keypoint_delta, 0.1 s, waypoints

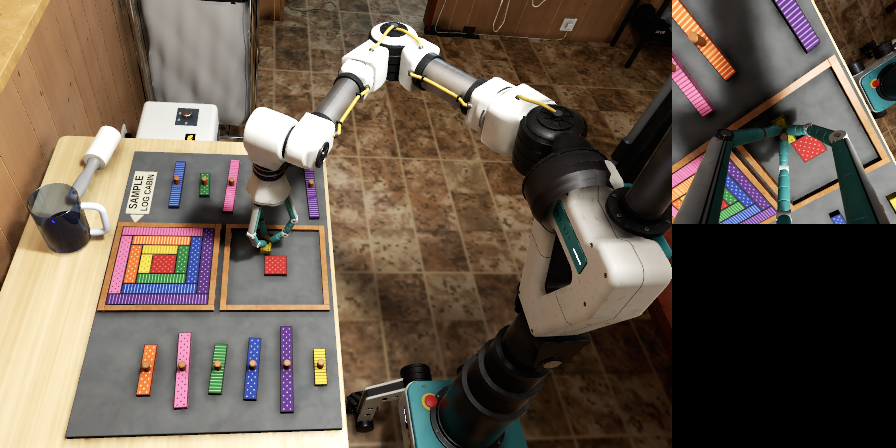R -46 909 702, 0 100 0, 50 0 -87, 10, tips 0 -11 199, 9 5 199, -11 6 199. Base. Camera 953, 9 77 64, 99 -11 0

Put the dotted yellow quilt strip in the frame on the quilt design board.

R490470460505500492495500508t500503499i495496498m505497498 B500500500
